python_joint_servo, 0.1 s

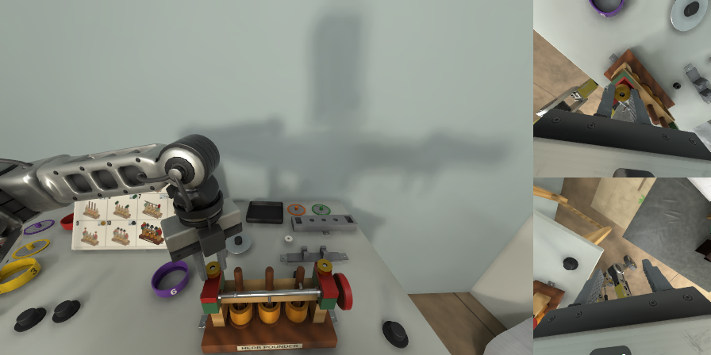R joints 126 88 -120 125 -85 95 66, 319 -359 150, 0 0 -100, -48 -88 0, 69. L joints 93 54 -78 131 -79 100 -52, 318 177 184, 0 0 -100, 77 -64 0, 25. Torso joints 372. Base. Camera 129 24 477, 87 23 -44, 26 -97 0
right.servo_j([2.200, 1.530, -2.088, 2.189, -1.484, 1.649, 1.151])
right.gripper.move(0.069)
left.servo_j([1.628, 0.937, -1.363, 2.283, -1.377, 1.740, -0.901])
left.gripper.move(0.025)
torso.move(0.372)
base.move(0.000, 0.000, 0.000)

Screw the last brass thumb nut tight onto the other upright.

left.servo_j([1.596, 0.932, -1.325, 2.281, -1.383, 1.763, -1.375])
left.gripper.move(0.000)
